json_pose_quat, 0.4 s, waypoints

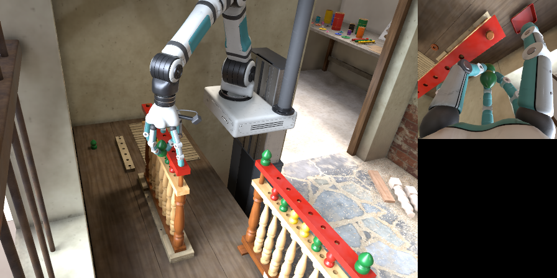R 476 335 433, 5 1 -100, 100 1 5, 20, tips 0 -16 146, 89 -29 145, 11 16 147, -11 15 146, -99 -32 140. Base. Camera 712 1169 1004, -36 -77 -52, -92 38 7
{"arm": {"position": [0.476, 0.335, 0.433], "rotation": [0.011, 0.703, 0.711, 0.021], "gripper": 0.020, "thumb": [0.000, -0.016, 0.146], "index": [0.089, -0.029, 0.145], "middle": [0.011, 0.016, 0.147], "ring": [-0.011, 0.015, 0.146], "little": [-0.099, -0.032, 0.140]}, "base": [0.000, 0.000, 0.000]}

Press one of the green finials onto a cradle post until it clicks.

{"arm": {"position": [0.431, 0.379, 0.434], "rotation": [0.006, 0.703, 0.711, 0.001], "gripper": 0.005, "thumb": [0.000, 0.013, 0.124], "index": [0.090, -0.029, 0.145], "middle": [-0.008, -0.010, 0.124], "ring": [0.008, -0.007, 0.127], "little": [-0.100, -0.033, 0.140]}}
